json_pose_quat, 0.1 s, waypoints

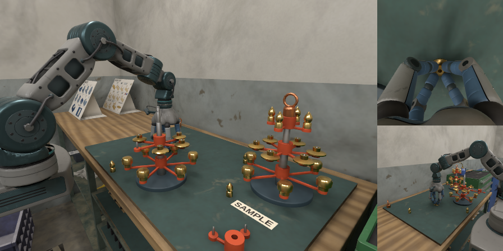R 518 -60 38, 0 0 -100, 91 -42 0, 16, tips 0 -18 157, 17 0 157, 0 17 158, -17 0 158. Base. Camera 87 -739 339, 61 75 -26, 78 -63 -1
{"arm": {"position": [0.518, -0.060, 0.038], "rotation": [0.002, 0.844, 0.537, 0.000], "gripper": 0.016, "thumb": [0.000, -0.018, 0.157], "index": [0.017, 0.000, 0.157], "middle": [0.000, 0.017, 0.158], "ring": [-0.017, 0.000, 0.158]}, "base": [0.000, 0.000, 0.000]}

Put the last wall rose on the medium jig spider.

{"arm": {"position": [0.518, -0.060, 0.034], "rotation": [0.000, 0.846, 0.534, -0.003], "gripper": 0.013, "thumb": [0.000, -0.018, 0.158], "index": [0.013, 0.000, 0.158], "middle": [0.000, 0.012, 0.158], "ring": [-0.012, 0.000, 0.158]}}
